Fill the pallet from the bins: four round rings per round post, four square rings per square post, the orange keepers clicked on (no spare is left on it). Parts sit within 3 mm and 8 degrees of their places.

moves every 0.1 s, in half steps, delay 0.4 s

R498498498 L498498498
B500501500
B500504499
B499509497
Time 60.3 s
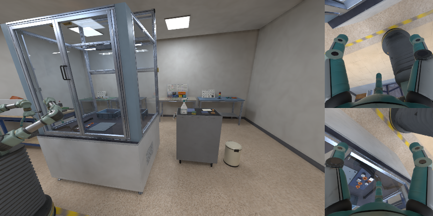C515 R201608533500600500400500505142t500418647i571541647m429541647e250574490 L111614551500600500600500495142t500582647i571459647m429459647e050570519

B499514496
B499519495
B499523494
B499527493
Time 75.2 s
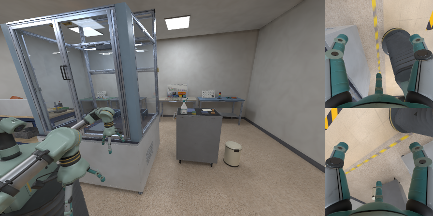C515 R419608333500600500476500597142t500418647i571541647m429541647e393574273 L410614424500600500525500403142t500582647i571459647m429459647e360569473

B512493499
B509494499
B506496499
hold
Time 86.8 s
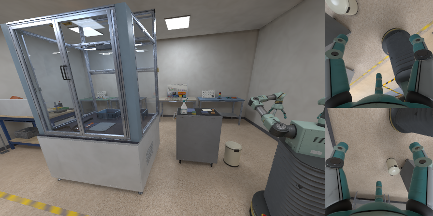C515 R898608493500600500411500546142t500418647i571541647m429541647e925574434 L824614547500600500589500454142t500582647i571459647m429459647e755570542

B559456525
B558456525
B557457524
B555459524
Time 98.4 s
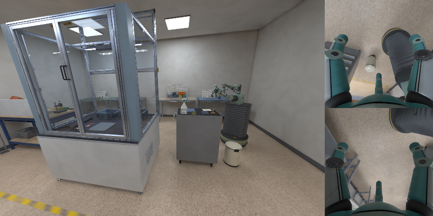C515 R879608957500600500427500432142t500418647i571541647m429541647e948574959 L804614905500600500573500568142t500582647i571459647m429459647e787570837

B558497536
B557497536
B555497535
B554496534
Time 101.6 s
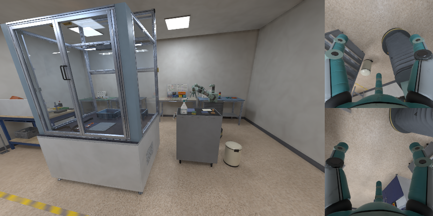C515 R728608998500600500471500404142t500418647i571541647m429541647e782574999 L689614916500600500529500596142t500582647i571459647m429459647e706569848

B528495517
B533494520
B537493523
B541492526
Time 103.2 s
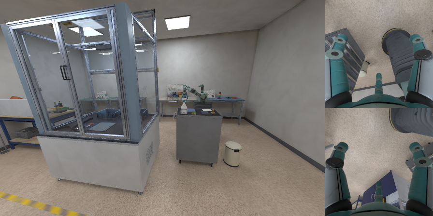C515 R641608994500600500500500400142t500418647i571541647m429541647e681574999 L627614904500600500500500600142t500582647i571459647m429459647e663570844

B550491532
B547491529
B543492526
B539493524
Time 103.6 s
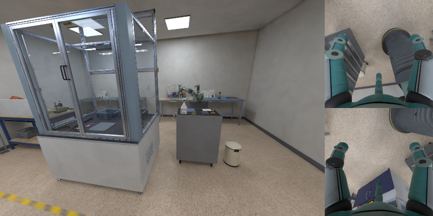C515 R611608987500600500510500400142t500418647i571541647m429541647e646574999 L607614895500600500490500599142t500582647i571459647m429459647e648569840

B534494522
B529494519
B524495515
B518496511
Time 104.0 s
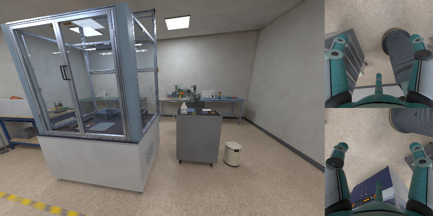C515 R588608979500600500518500402142t500418647i571541647m429541647e619574999 L591614887500600500482500598142t500582647i571459647m429459647e637569835

B512498507
B507499504
B504498503
B506495505
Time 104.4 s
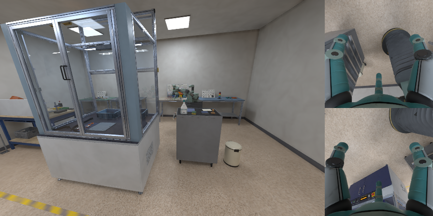C515 R574608973500600500523500403142t500418647i571541647m429541647e603574999 L582614881500600500477500597142t500582647i571459647m429459647e631569832

B511491509
B519485513
B526480518
R493502503 B532475523
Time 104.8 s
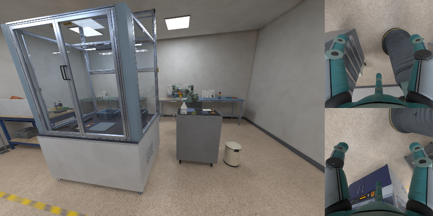C515 R573607972500600500524500403142t500418647i571541647m429541647e599574999 L582614880500600500476500597142t500582647i571459647m429459647e630569832

B537472527
B542468530
B546465533
B550462536
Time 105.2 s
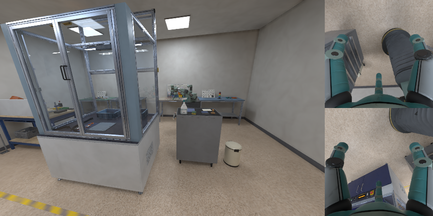C515 R559608971500600500529500404142t500418647i571541647m429541647e582574999 L572615880500600500471500596142t500582647i571459647m429459647e623570834

B554460538
B556458540
B558457541
B558457541
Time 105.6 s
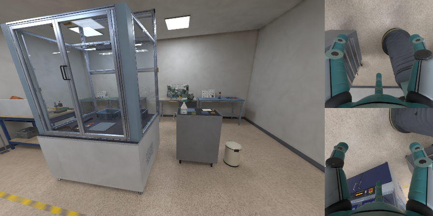C515 R534608967500600500538500407142t500418647i571541647m429541647e552574999 L556614878500600500462500592142t500582647i571459647m429459647e611570837

B558457541
B557457541
B555459540
B552461537
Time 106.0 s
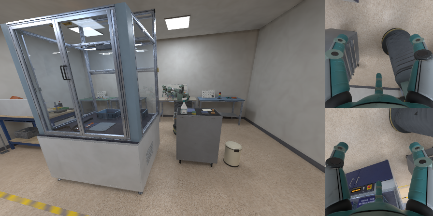C515 R503608959500600500549500413142t500418647i571541647m429541647e513574999 L535614874500600500451500587142t500582647i571459647m429459647e595570839

B549463535
B545466532
B540469529
B535473525
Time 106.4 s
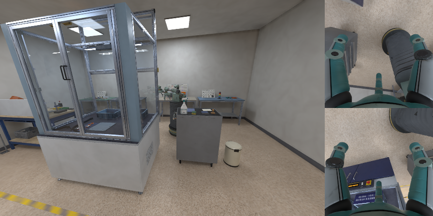C515 R474608948501600500558500419142t500418647i571541647m429541647e477574999 L516614867500600500441500581142t500582647i571459647m429459647e580570839

B529478521
B523483516
B517487512
B510492507
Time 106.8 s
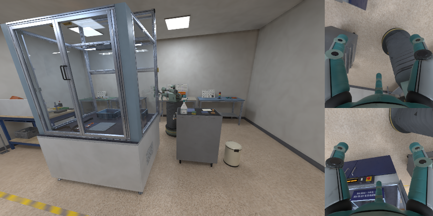C515 R453608937500600500565500424142t500418647i571541647m429541647e451574999 L503614860500600500435500576142t500582647i571459647m429459647e569569838

B504496503
B502495504
B505488508
B509480514
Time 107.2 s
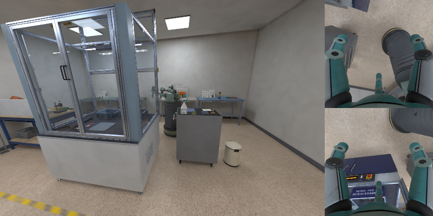C515 R445608932500600500568500427142t500418647i571541647m429541647e440574997 L497614857500600500432500573142t500582647i571459647m429459647e564569838

B514472519
B518465523
B521458528
B523453532
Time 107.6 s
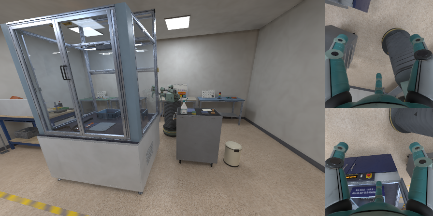C515 R443607931500600500570500428142t500418647i571541647m429541647e434574996 L497614857499600500430499571142t500582647i571459647m429459647e562569840

B526448536
B529443538
B531440541
B532438543
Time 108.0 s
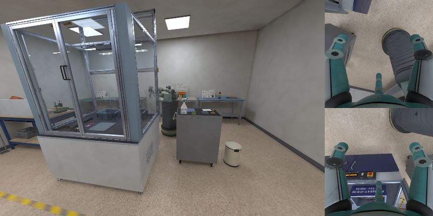C515 R426608927500600500575500434142t500418647i571541647m429541647e414574992 L485615858500600500425500566142t500582647i571459647m429459647e553570846

B533436544
B533435544
B533436544
B532437543
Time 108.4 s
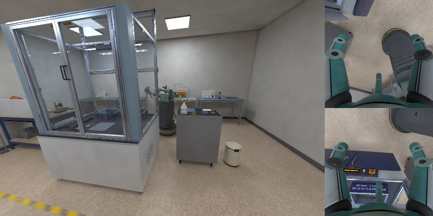C515 R404608920500600500582500443142t500418647i571541647m429541647e384574982 L471614858500600500417500556142t500582647i571459647m429459647e540570854

B531439541
B529443539
B527447536
B524452533
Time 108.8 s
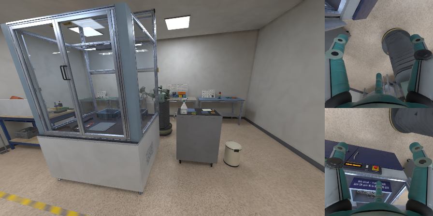C515 R378608908500600500590500456142t500418647i571541647m429541647e354574968 L454614856500600500410500544142t500582647i571459647m429459647e525570861

B521458529
B518464524
B514471519
B510478515
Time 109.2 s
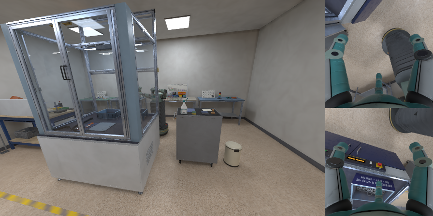C515 R363608897500600500593500465142t500418647i571541647m429541647e330574953 L443614853500600500406500535142t500582647i571459647m429459647e512570866

B507486510
B503493505
B501496502
B500492505
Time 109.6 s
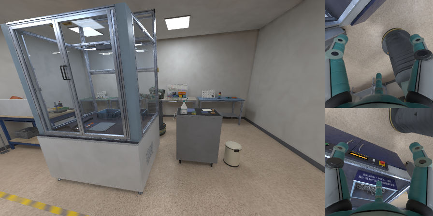C515 R354608890500600500595500470142t500418647i571541647m429541647e317574944 L436614851500600500404500529142t500582647i571459647m429459647e504570867

B500484509
B499476513
B499469517
B500463521
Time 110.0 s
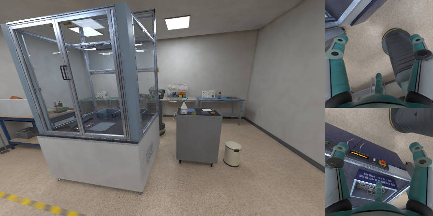C515 R353607889500600500596500472142t500418647i571541647m429541647e314574942 L436614851500600500404500528142t500582647i571459647m429459647e502569868

B500457525
B500452528
B500447531
B501442533
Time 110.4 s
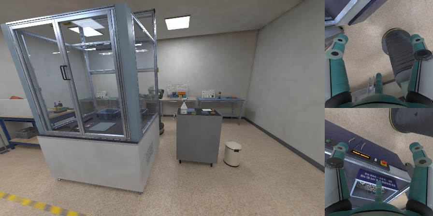C515 R345608888500600500597500476142t500418647i571541647m429541647e304574940 L429614854500600500403500523142t500582647i571459647m429459647e495569875

B501438535
B501435537
B501432539
B501430540
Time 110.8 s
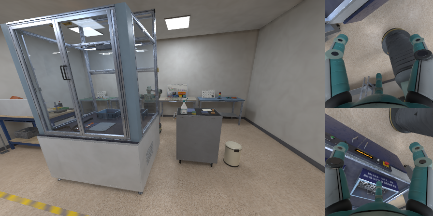C515 R332608886500600500599500485142t500418647i571541647m429541647e286574933 L419614859500600500401500515142t500582647i571459647m429459647e483570886

B501430540
B501430540
B501430540
B501431540
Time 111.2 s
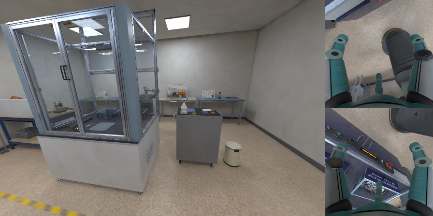C515 R314608881500600500600500496142t500418647i571541647m429541647e264574923 L405614864500600500400500503142t500582647i571459647m429459647e465570897

B501433538
B501436536
B501440534
B501444533
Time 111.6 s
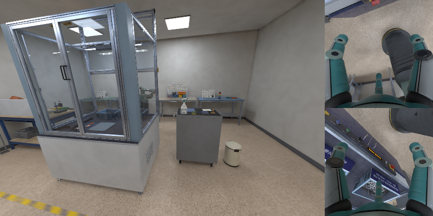C515 R297608873500600500600500508142t500418647i571541647m429541647e243574909 L389614868500600500400500492142t500582647i571459647m429459647e445570908

B500448530
B500454526
B500460523
B500466520
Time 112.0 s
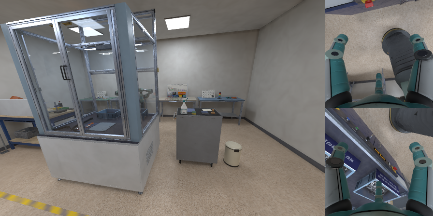C515 R283608865500600500598500518142t500418647i571541647m429541647e226574895 L375614869500600500402500481142t500582647i571459647m429459647e427570915

B500472516
B500479511
B500487508
B500494504
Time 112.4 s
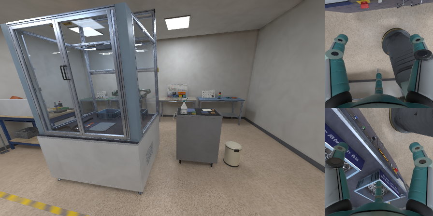C515 R274608858500600500597500526142t500418647i571541647m429541647e215574885 L365614869500600500403500474142t500582647i571459647m429459647e414570919

hold
hold
hold
hold
